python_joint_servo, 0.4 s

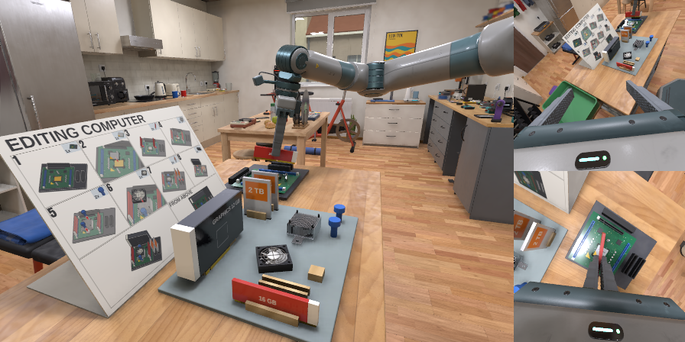R joints 70 50 -64 101 -110 95 36, 655 -337 117, 18 -3 -98, 16 -99 6, 6. L joints 17 94 -7 100 -47 61 -64, 554 482 329, 48 -62 -62, -86 -47 -19, 128. Torso joints 744. Base. Camera 552 478 337, 19 -93 -32, -98 -19 -3
right.servo_j([1.218, 0.876, -1.123, 1.759, -1.915, 1.666, 0.627])
right.gripper.move(0.006)
left.servo_j([0.293, 1.645, -0.125, 1.752, -0.819, 1.066, -1.115])
left.gripper.move(0.128)
torso.move(0.744)
base.move(0.000, 0.000, 0.000)

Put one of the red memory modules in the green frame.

right.servo_j([1.182, 0.877, -1.103, 1.473, -1.836, 1.701, 0.737])
right.gripper.move(0.000)
left.servo_j([0.296, 1.647, -0.129, 1.752, -0.816, 1.065, -1.117])
